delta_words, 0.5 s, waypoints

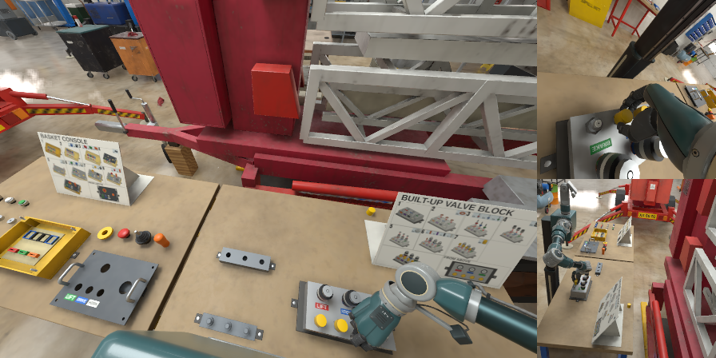R 253 635 9, 0 100 -2, -78 -1 -63, 19, tips 15 29 124, 24 64 125, 7 64 124, -11 43 56, -22 42 51. Base. Camera 733, 0 75 66, 100 0 0

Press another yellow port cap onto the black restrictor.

R down 2 near 1 tipaway 0 open 2t500499500i500502500m500501500r500500500l501499501 B500500500
